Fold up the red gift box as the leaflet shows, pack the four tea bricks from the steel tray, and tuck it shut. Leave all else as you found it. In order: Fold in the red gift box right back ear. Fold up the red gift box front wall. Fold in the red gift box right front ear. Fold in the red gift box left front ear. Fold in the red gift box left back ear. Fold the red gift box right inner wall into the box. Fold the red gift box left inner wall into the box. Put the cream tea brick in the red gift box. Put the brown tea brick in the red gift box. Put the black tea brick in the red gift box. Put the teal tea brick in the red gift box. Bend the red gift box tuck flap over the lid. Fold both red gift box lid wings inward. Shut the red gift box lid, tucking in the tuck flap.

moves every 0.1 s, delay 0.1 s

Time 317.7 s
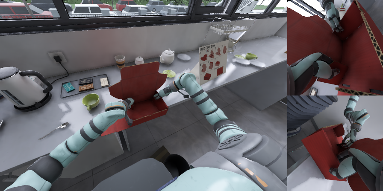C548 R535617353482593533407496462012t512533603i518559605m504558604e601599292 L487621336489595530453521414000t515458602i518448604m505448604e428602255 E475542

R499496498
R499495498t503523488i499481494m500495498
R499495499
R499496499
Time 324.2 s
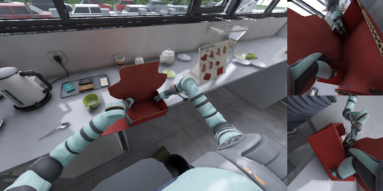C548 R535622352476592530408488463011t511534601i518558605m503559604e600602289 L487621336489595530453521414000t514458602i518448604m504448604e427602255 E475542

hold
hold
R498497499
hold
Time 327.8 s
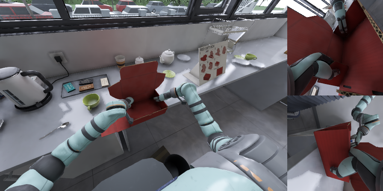C548 R534623357471578555409496459004t512536603i518552605m503553604e595610283 L487621338487595530456521413000t515459602i518449604m505449603e429602257 E475542

R500517503e489512490
hold
R501501502500500500500 L501500503
hold
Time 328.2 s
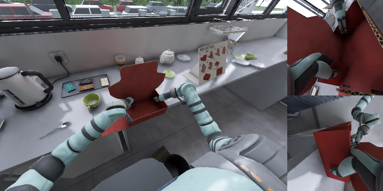C548 R534623356473580554409496459004t511535603i517551604m503552604e595610284 L487621338487595530456521413000t515459602i518449604m505449603e429602258 E475542

hold
hold
Lt500487494m500501500
R500502500
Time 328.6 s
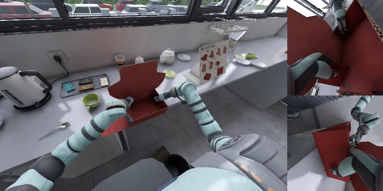C548 R534622356473580554409496459004t511535603i517551605m503553604e595610282 L487620338487595529456521413000t515459602i518449604m505449603e429602256 E475542

hold
Rt502510496i500494498m500497499
Rt499500500i500499500m500499500
Rt500499500i500501500m500501500
Rt500498500i500502500m500502500
Rt500499500i500502500m500503500
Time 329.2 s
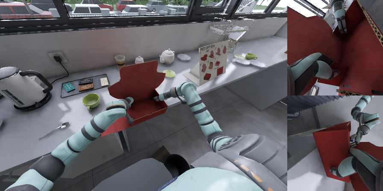C548 R534622356472579554409496459007t511533604i517553605m503554604e595610282 L487621338487595529456521413000t514459603i518449604m505449604e429602256 E475542

Rt500498500i500503500m500503500
Rt501487500i500509500m500509500
Rt501483500
Rt501486501i500505501m500505501
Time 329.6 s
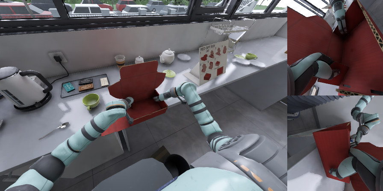C548 R534622356472579554409496459019t511527604i517558605m503559604e595610282 L487621338487595529456521413000t514459603i518449604m505449604e429602256 E475542

Rt501493501m501500501
hold
hold
Rt500501500
hold
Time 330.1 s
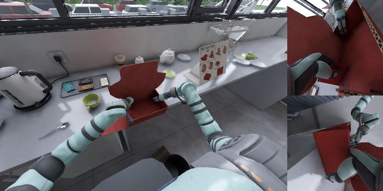C548 R534622356472579554409496459032t512517605i517561606m504561605e595610282 L487621338487595529456521413000t514460603i518449604m505449604e429602256 E475542

hold
R501499499 L499499498500504500500t500493497i499507497m500501500
R501497499 L498498496501508501500t501500500i500501500m500501500
R500496499502500501500 L498497496501510501500t500501500i500499500m500499500
R500494499 L497498496500510501500t500502500i500498500m500498500
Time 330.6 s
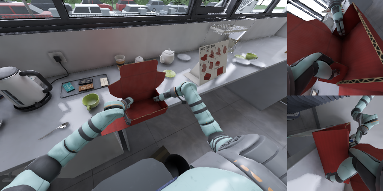C548 R534621355472579555409496459031t512517605i517561606m504561605e595610281 L486620336489594531447521418000t514461603i518448605m505448604e425600256 E475542

R500493498502499500500 L497498495500509501500t500502500i500498500
R499493498 L497498495501509501500m500498500
L498498497m500499500
L499498499500502500500i500501500m500501500
